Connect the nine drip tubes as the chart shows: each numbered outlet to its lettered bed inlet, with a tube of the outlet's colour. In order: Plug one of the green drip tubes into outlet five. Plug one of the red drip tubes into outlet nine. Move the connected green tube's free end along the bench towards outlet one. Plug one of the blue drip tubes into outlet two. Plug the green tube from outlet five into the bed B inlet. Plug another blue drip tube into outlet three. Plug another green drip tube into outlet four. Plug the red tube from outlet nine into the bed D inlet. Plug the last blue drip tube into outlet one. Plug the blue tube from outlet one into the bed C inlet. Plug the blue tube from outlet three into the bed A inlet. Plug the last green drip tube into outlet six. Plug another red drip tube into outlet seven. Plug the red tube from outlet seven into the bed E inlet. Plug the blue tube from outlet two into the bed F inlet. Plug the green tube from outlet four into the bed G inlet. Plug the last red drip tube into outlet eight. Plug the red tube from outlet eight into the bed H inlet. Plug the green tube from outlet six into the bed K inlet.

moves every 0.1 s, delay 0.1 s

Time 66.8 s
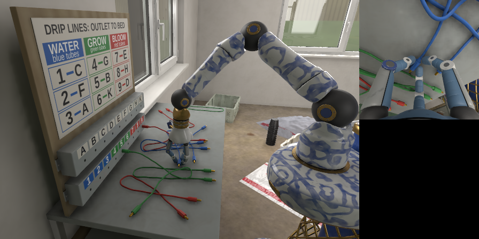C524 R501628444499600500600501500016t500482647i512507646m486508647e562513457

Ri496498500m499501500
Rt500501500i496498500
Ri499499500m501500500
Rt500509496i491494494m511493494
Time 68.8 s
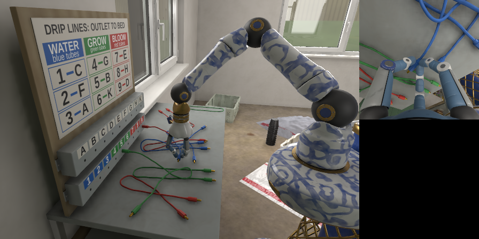C524 R501622444500600500600500500005t500483646i506505645m494505642e564510456

R498495491
R497493489
R497493488
R497492487
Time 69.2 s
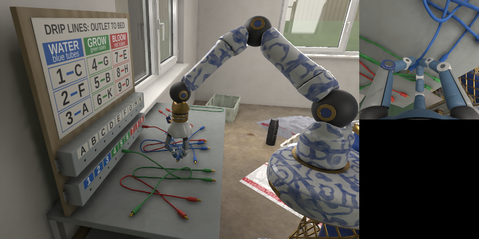C524 R500619440500600500600500500005t500483646i506505645m494505642e564508454

R496492486
R496491485
R495491483
R494491482500501500500
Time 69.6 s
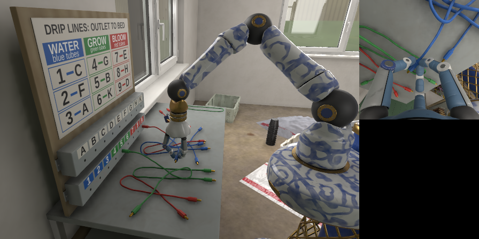C524 R498616433500600500600500500005t500483646i506505645m494505642e562506450

R494491482500503500500
R493491481500505500500
R492492480500507500500
R491492479500509500500
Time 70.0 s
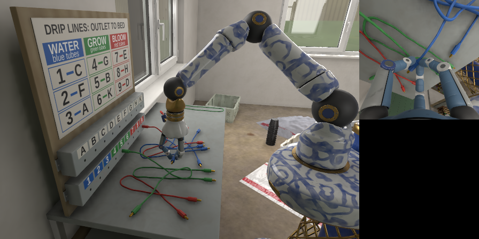C524 R495612425500600500600500493005t500483646i506505645m494505642e560505446

R491492479499511500500
R491492478500512500500
R490493477500513500500
R488493475500513500500
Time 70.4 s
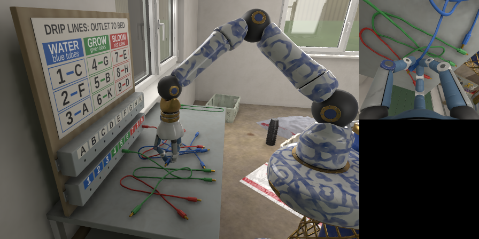C524 R491609416500600500597500476005t500483646i506505645m494505642e556504439

R488493475500514500500
R488493474500514500500
R487492474500513500500
R488493475500510500500
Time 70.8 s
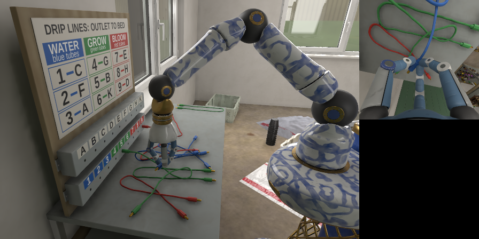C524 R485606405500600500590500456005t500483646i506505645m494505642e551505432

R490494479500507500500t500516492i483489487m512491491
R495496488500504500500t500518491i481488485m514489489
R498498496t500520489i479486482m516488487
hold
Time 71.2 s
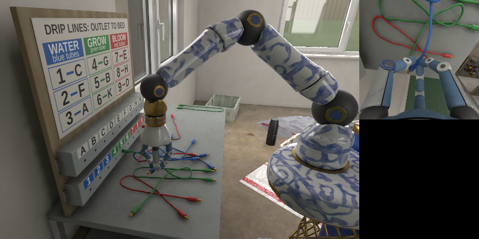C524 R482604399500600500587500450005t500484646i506505645m495506642e549505428

Ri479486483
R500500499
R495500498500501500500
R490501497500503500500
R487501496500507501500
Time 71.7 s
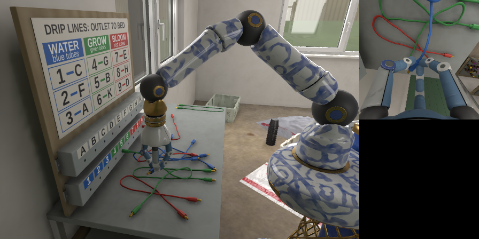C524 R481604398500600500586500449005t500484646i505505644m494506642e548507427

R487501496500510502500
R486501496500513502500t500517491i482488486m514490490
R485501496500516502500t500514494i486490490m510492494
R485501495500519502500
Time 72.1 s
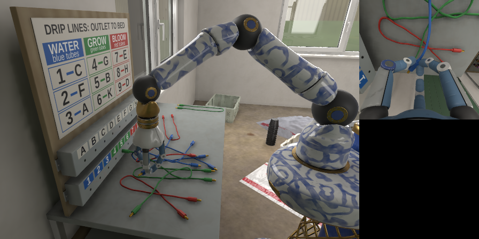C524 R475605397498600500577502436005t500484646i506505645m495506642e545509424

R484502495500522503500m510492493
R483503496500524504500t500515493i485490489
R482504496500525504500i484490489
R482505496499527504500m511491493
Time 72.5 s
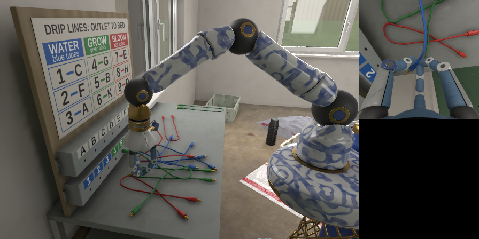C524 R468606395494600501551504414005t500484646i506505645m495506643e541512418

R481508497498529504500t500516492i483489488m512490492
R480512499498530505500t500515493i484489489m511491493
R480515501498528505500t500516492i483489488m512490491
R481514502498522504500
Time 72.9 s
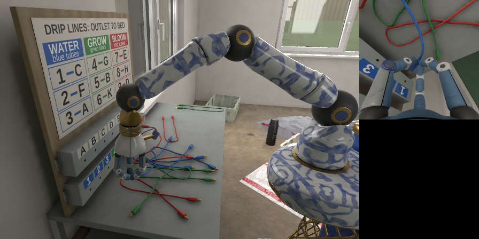C524 R459610394488599502510504401005t500484646i506505645m495506643e537517413

R483512503499514503500m511491492
R483509503499507501500
R483506503
R489503502i482489487m512490491
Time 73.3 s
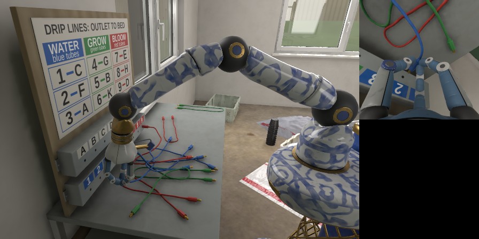C524 R451615396486599503492502400005t500484646i506505645m495506643e533525411

Rt500519490i480487485m514489489
Rt500521489i478486483m517488487
Rt500522488i477486481m518487485
Rt500516492i483489488m512490491
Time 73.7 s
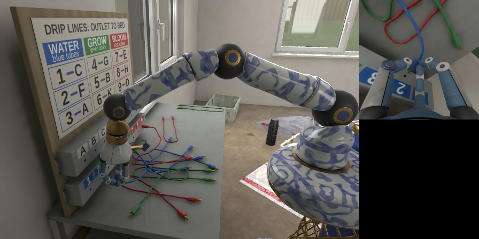C524 R449615396486599503492502400005t500484646i506505645m495506643e533526411

R497497500500503501500m511491492
R494495500500506501500
R494497501499505500500
R494499501
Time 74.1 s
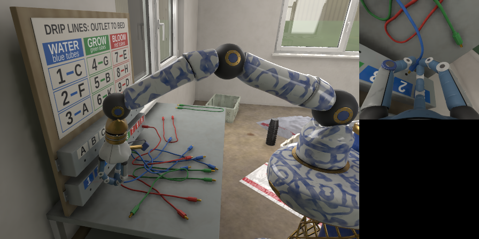C524 R448614396486599503487501401005t500484646i506505646m495506643e532527410

R495501501500501501500
R495501501t500517491i481488486m513489490
R496499501501500502500t500519489i479487483m515488487
R496497500501500503500t500521488i476485481m518487485
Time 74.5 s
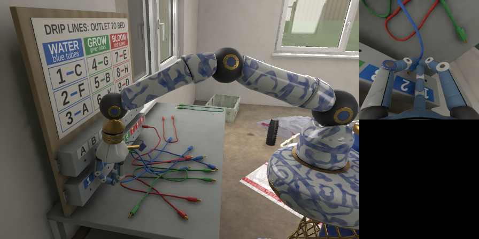C524 R446615397485599503486501401005t500484646i506505646m495506643e532529410

hold
hold
hold
R498498500
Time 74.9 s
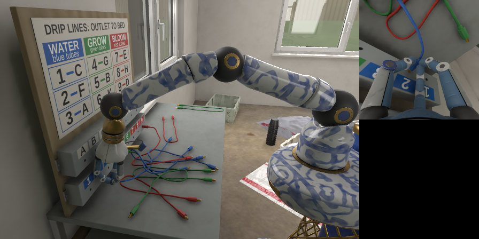C524 R445614397483598504486502401005t500484646i506505646m496506643e532528410

hold
Rt500523487i475485479m519486484
R497498500
R496498500500500503500
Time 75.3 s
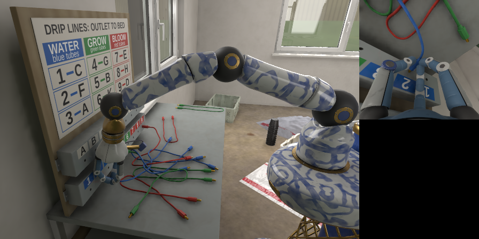C524 R445614397483598504486502401005t500484646i506505646m496506643e532528410

R495497500501500507500i474484478m519485483
R494496501502500510500
R492496501502500511500e507485502
R491496501502500511500
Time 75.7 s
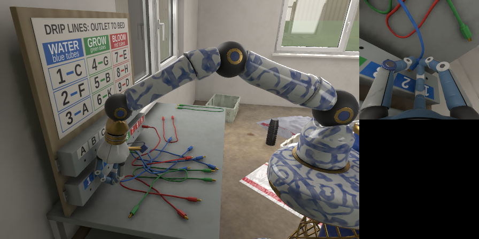C524 R445614397475597506485502401005t500484646i508504646m497506643e534522410

R490496501502499511500
R490497501501499509500
R490497501
Rt500519490i473487481m508490491
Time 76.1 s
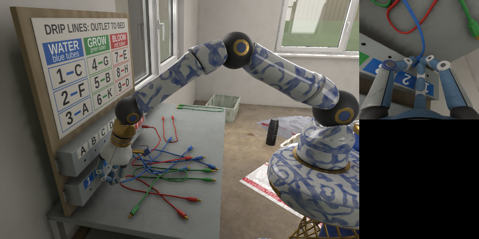C524 R443613397463593508485502401000t500491643i509499645m501502640e536519409

Ri475492483m510492492
Rt500495504i497505502m491503507
Rt500498504i495504502m493502507
Ri494503501m494501506
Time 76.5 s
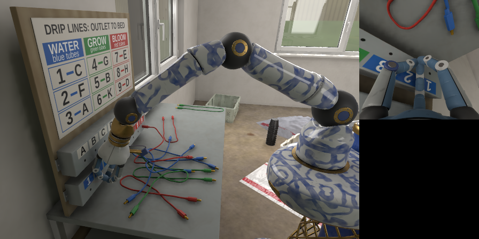C524 R442613397463592507486502401000t500489645i509500647m498503642e536519409

Rt500504500m500499502
Rt500506500m503498500
Rt500506500
R502500500500499500500t500498499i503503498m497502499
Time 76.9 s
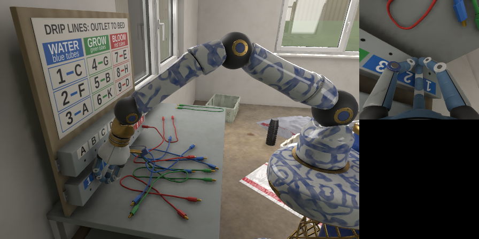C524 R442613397463592507486502401000t500491648i506503648m493504648e536519409

R506499498501497499500t500491499i508505498m493504499
R511499497502493497500t500486499i512507498m488507499
R514499495504486494500t500487500i513507500m488507500
R516499495506479491500
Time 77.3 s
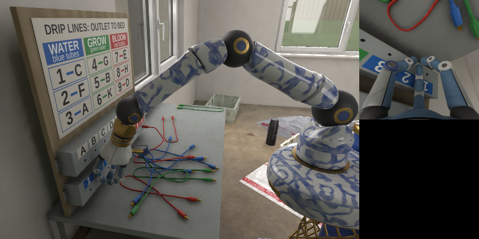C524 R445613396465593507494505400019t500482647i514509646m486509646e537517410

R517499496507473489500t500496500
R517499495506469488500
R517498495505467487500
R517498495504466487500
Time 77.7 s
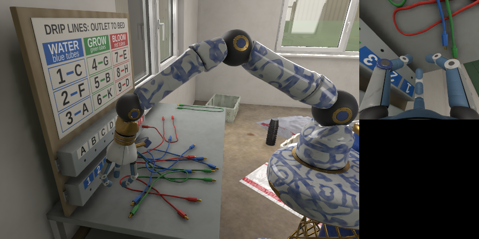C524 R453613393478597504536512407032t500476647i521512647m479512647e537519415

R517499495503466488500
R517500495501467489500
R517500495500473491500
R515501495500479493500
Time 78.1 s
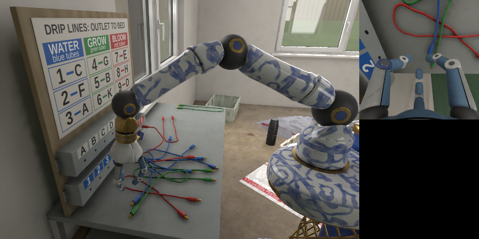C524 R461612391494600501576505436033t500476647i521512647m479512647e536522418

R513501496500487495500
R510503497499493497500
R507507498
R504509499
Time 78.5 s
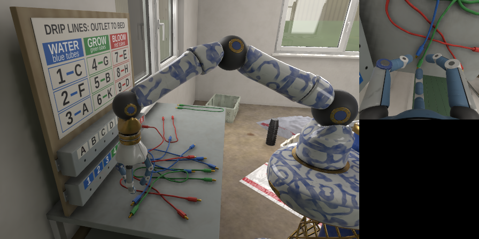C524 R466614390500600500587500450033t500476647i521512647m479512647e536522419

hold
hold
R500500500
hold
R499501499502500500500
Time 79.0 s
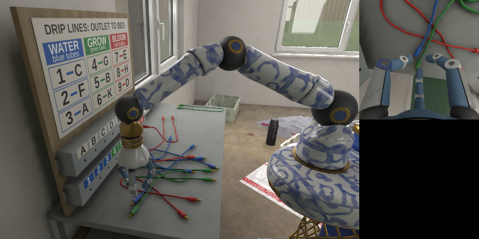C524 R467616389500600500587500450033t500476647i521512647m479512647e536522419

R496502496507500500500
R493504493512500500500
R491506491516500500500
R491507491519500500500
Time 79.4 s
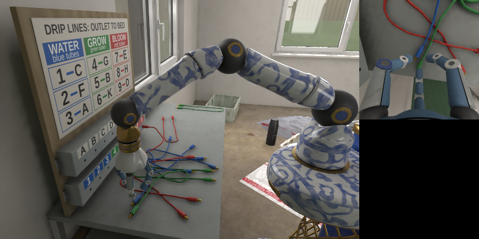C524 R465617388500599512587506450033t500476647i521512647m479512647e533526409

R492507491519499500500
R493508493516499501500
R495510495510500501500
R498511497
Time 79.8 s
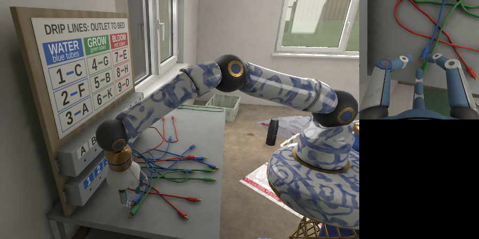C524 R461620385500594535587517454033t500476647i521512647m479512647e530535395

R500512500
R500511500
R500507500501500500500
hold
